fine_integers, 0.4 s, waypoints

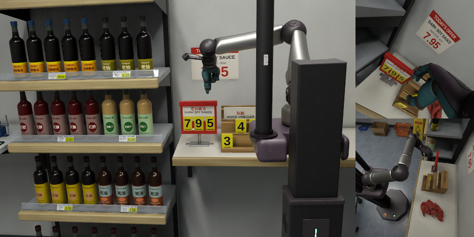R 504 323 310, 6 -1 -100, 100 -6 6, 47, tips 15 15 124, 24 77 125, 7 78 125, -10 40 66, -21 39 59. Camera -1272 354 656, 96 6 -26, 5 -100 -4
50391,32261,31040,22545,21180,516,4717,1456,1541,12381,2371,7750,12512,650,7766,12512,-995,4040,6571,-2108,3937,5930

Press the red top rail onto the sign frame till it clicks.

done
